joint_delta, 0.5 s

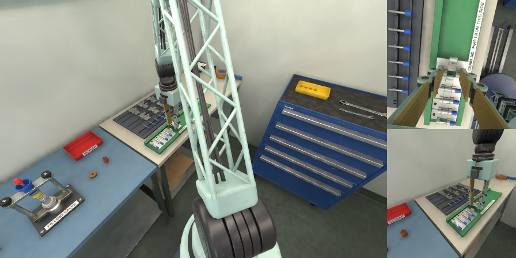R joints 36 36 121 0 23 -127, 551 -379 69, 0 0 -100, -100 -2 0, 41. Torso joints 153. Camera 27 144 726, 42 -58 -70, -81 -58 0

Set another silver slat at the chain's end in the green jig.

R492516508500475508490
